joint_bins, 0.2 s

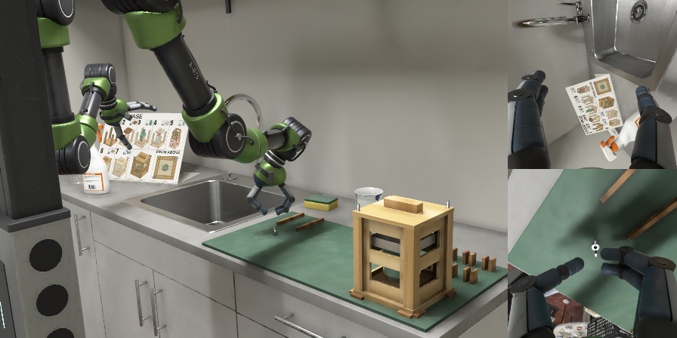R joints -15 26 61 33 -110 59, 554 -32 68, -1 0 -100, 78 -62 0, 21, tips 0 -20 130, 12 19 130, -12 18 130. L joints 42 -3 131 0 -107 -42, 463 484 289, 82 16 -55, -57 18 -80, 126, tips 0 75 145, 12 -74 147, -12 -74 147. Torso joints 835. Base. Camera -476 -1134 559, 64 73 -23, 74 -67 -5

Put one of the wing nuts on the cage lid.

125 134 117 127 133 128 42 128 128 128 128 128 128 128 128 128 130 133 119 129 130 127 255 128 128 128 128 128 128 128 128 128 128 127 126 128
